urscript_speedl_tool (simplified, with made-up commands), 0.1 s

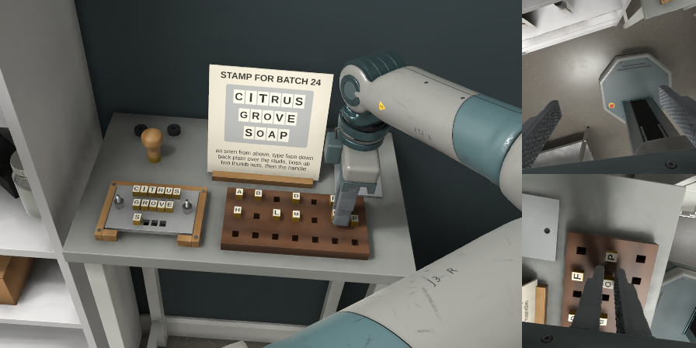R 167 668 567, 0 100 0, -5 0 -100, 14. L -423 378 412, 0 100 0, 98 0 -19, 128. Camera 1611, 4 72 70, 100 -6 0

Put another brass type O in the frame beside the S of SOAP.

right: speedl(in_tool([-0.079, 0.008, -0.084, 0.00, 0.00, 0.00]), a=5)
right: rq_move(239)
left: speedl(in_tool([0.000, 0.000, 0.000, 0.00, 0.00, 0.00]), a=5)
left: rq_move(0)
